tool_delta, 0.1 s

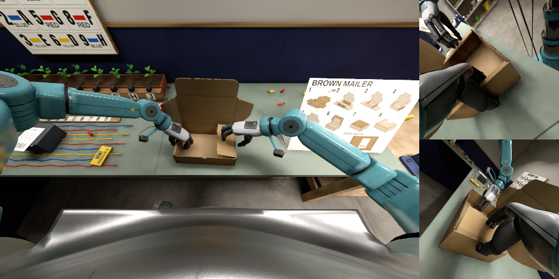R 91 473 298, -26 96 10, -91 -27 31, 52, tips 15 13 125, 21 80 126, 4 80 125. L -130 546 318, -13 99 1, -99 -13 6, 26, tips 15 -26 125, 21 -67 125, 4 -67 126. Base. Head 0 57. Camera 566, 0 84 54, 100 0 0

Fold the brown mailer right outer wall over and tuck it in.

R504507512496502497501t500500500i500501500m500501500 L501501509499500500507t500501500i500487502m500500500 B500500500
